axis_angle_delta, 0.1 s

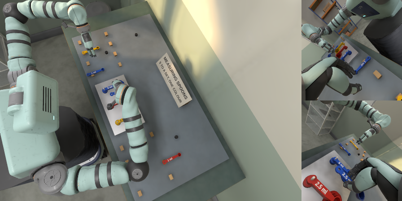R 509 38 107, 0 -1 -100, 0 100 -1, 9, tips 13 28 105, 17 50 106, 4 50 106. L 460 306 96, 0 -1 -100, 0 100 -1, 25, tips 12 -20 105, 17 -58 106, 4 -58 105. Base. Camera 478 -265 898, 19 24 -95, 90 -42 8

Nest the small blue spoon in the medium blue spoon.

right position: -1.5 3.6 -0.1; rotation: 1.00 0.02 0.01 0.3; gripper: 0.0; thumb: 0.1 1.4 -0.5; index: 0.0 -0.8 -0.3; middle: 0.0 -0.4 -0.2
left position: -0.4 4.5 -1.2; rotation: 0.88 0.37 -0.29 0.5; gripper: 2.6; thumb: 0.0 0.0 0.0; index: 0.0 0.1 0.0; middle: 0.0 0.0 0.0
base: 0.0 0.0 0.0
